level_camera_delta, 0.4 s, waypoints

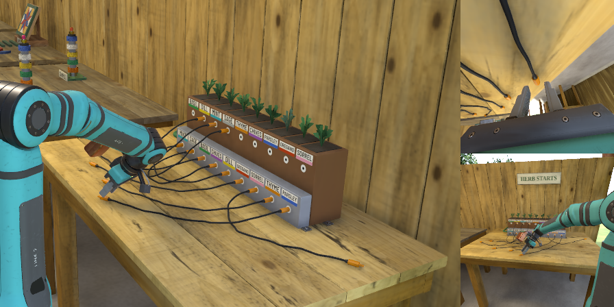R -332 692 1621, -58 75 30, -46 0 -89, 30. Base. Camera 1547, 2 32 95, 100 -5 0

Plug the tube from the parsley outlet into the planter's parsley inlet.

R494521502500500500500 B500500500
